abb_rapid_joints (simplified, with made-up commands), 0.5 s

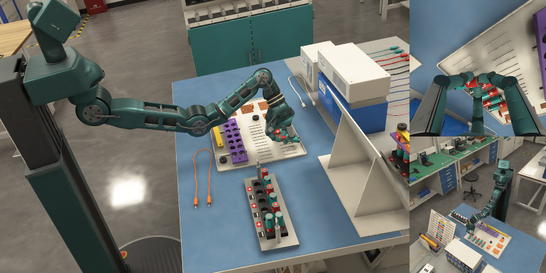R joints 8 59 62 -30 -99 -123, 661 -117 52, 6 12 -99, -28 95 9, 15, tips 0 -18 152, 9 5 149, -17 10 152. Torso joints 517. Base. Camera 202 -1139 880, 15 81 -57, 94 -29 -18
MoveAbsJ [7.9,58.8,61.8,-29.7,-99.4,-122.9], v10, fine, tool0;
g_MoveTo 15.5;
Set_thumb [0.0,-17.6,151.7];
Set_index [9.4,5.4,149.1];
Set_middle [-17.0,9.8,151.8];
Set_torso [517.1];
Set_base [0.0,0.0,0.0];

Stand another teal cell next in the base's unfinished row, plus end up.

MoveAbsJ [24.7,55.8,78.4,-11.8,-104.8,-111.8], v300, fine, tool0;
g_MoveTo 0.7;
Set_thumb [0.0,-7.7,146.9];
Set_index [6.4,4.0,148.0];
Set_middle [-5.0,-0.2,144.8];
